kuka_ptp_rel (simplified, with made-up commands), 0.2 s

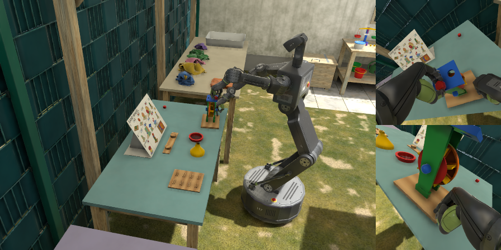R joints 75 -1 -119 54 124 -14 -12, 523 143 28, -15 28 -95, 66 74 11, 0, tips 21 44 80, 17 47 124, 6 44 75, -10 40 66, -22 38 60. L joints 110 42 -119 112 62 -81 112, 501 224 225, 0 1 -100, -80 -60 0, 17, tips 16 -30 124, 24 -63 125, 6 -62 125, -10 -42 57, -22 -41 51. Torso joints 464. Base. Camera -572 2114 1282, 49 -70 -52, -81 -59 2

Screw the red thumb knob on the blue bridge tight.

L: PTP_REL {A1 0.74, A2 5.90, A3 -0.66, A4 2.82, A5 -3.92, A6 10.12, A7 -15.35}
L: GRIP(2.5)
